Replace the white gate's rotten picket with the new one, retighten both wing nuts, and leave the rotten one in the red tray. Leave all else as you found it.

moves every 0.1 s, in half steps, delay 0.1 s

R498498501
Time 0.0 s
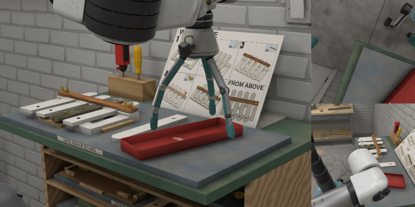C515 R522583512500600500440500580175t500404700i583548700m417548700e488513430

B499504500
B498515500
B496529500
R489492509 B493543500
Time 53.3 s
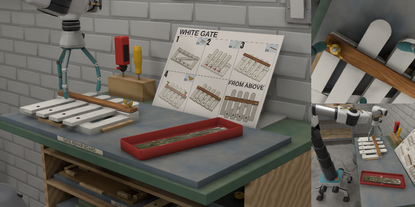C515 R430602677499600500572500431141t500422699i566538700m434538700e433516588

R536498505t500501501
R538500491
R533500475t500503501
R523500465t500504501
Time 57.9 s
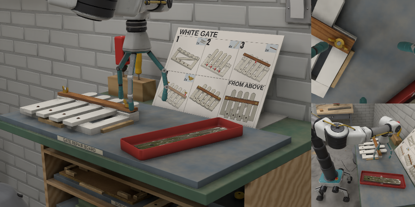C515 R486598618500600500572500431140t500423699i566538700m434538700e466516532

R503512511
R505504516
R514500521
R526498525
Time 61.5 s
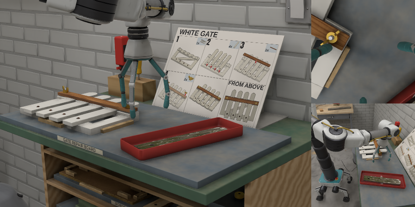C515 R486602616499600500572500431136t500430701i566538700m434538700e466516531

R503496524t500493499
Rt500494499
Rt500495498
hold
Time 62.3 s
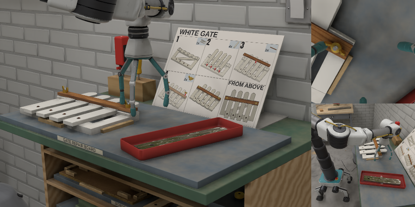C515 R487602620499600500572500431141t500421699i566538700m434538700e465516535

R512496514
R519496519t500501500
R527496515
R534498506t500502501
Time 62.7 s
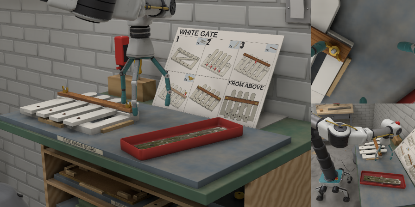C515 R489602622499600500573500431142t500421699i566538700m434538700e465516538

R535498496
R532498485t500503501
R525498474t500505501
R515498465
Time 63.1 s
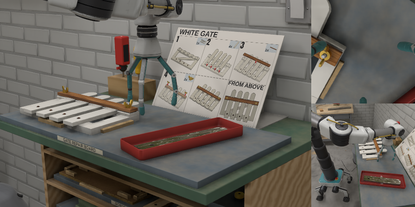C515 R494602621499600500572500431143t500420699i566538700m434538700e465515538

R504498461t500506501
R495498461t500507501
R487500467t500508501
R484500472t500508501
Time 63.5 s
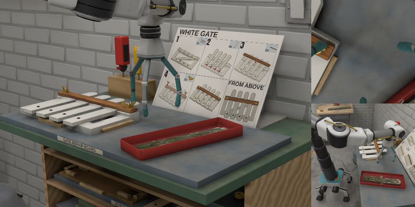C515 R495601617500600500572500430142t500420699i566538700m434538700e466515532

R484500478t500509501
R484500483
R488500486t500507501
hold
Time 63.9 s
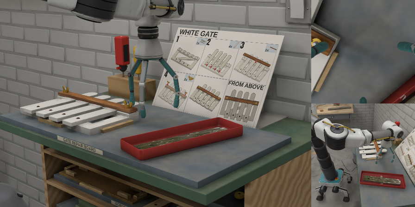C515 R494601615500600501571500429140t500423699i566538700m434538700e466516530

hold
hold
R495496490t500500502i505503500m495503500
R500492492t500494502i509505500m491505500
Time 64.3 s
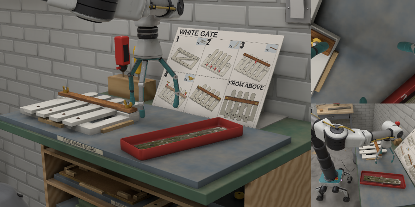C515 R494601615500600501570500429143t500423700i568539700m433539700e466516529

R502478492t500493501
R500462494t500494500
R495440496
R491426495t500496499
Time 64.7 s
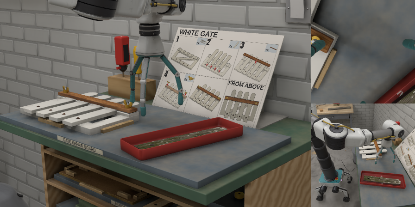C515 R495597614500600500571500430160t500415701i575543700m425543700e467513529

R485416487t500498499
R475412478t500500499
R464414466
R458420460
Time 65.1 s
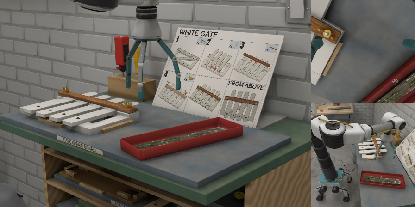C515 R492584611500600500572500431160t500414700i575543700m425543700e469508524

R458434460
R464446466
R474464477
hold
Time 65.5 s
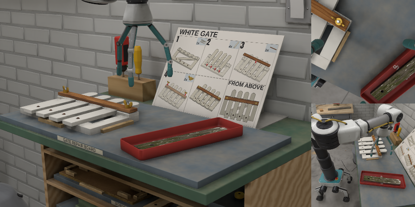C515 R487575605500600500572500431160t500414700i575543700m425543700e470505518

R491490495
hold
hold
hold
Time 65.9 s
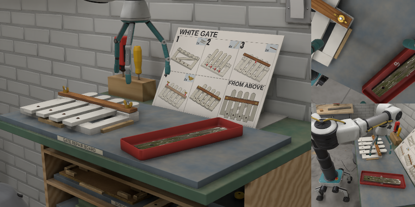C515 R486574605500600500572500431160t500414700i575543700m425543700e470504517

hold
hold
hold
hold
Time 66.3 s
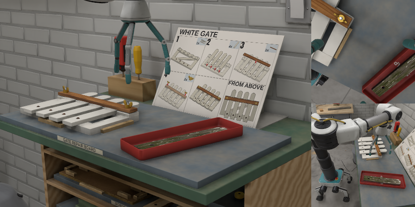C515 R486574604500600500572500431160t500414700i575543700m425543700e470504517

hold
hold
hold
hold
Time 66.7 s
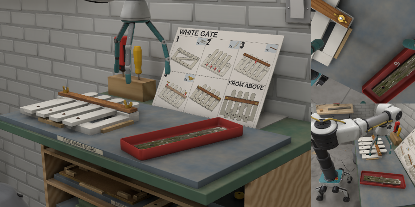C515 R486574604500600500572500431160t500414700i575543700m425543700e470504517

done
